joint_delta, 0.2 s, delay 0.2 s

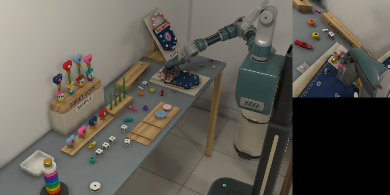R joints 93 64 -110 109 53 -47 57, 559 -233 28, 0 0 -100, 99 11 0, 5, tips 18 33 106, 18 60 108, 7 45 63, -10 43 56, -22 42 51. Torso joints 621. Base. Camera -147 1460 1155, 38 -73 -57, -89 -46 0

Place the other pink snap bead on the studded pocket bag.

R498502500502497501502504t500496500i500502500m500500500r500500500l500500500 B500500500
